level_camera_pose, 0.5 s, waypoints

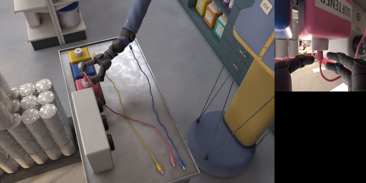R -281 1068 861, -66 17 -73, 74 -5 -67, 30, tips 0 -27 159, 15 26 160, -15 25 160. Camera 1275, 0 81 58, 100 0 0
R430767465434517427574495433030t500500500i500500500m500500500

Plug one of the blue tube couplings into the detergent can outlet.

R453768501454550427587508450029i500499500m500499500
